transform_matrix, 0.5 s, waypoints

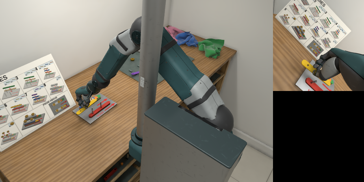R 5 598 101, 0 1 -100, -7 100 1, 5, tips 15 37 124, 24 55 125, 7 58 126. Base. Camera -494 -152 924, 59 50 -64, 66 -75 3
matrix: -0.997 -0.073 0.004 0.005 -0.073 0.997 0.013 0.598 -0.005 0.012 -1.000 0.101; gripper: 0.005; thumb: 0.015 0.037 0.124; index: 0.024 0.055 0.125; middle: 0.007 0.058 0.126
base: 0.000 0.000 0.000

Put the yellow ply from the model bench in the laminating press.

matrix: -1.000 0.014 0.022 0.071 0.015 0.999 0.030 0.598 -0.021 0.030 -0.999 0.104; gripper: 0.000; thumb: 0.016 0.045 0.121; index: 0.023 0.052 0.124; middle: 0.006 0.052 0.123
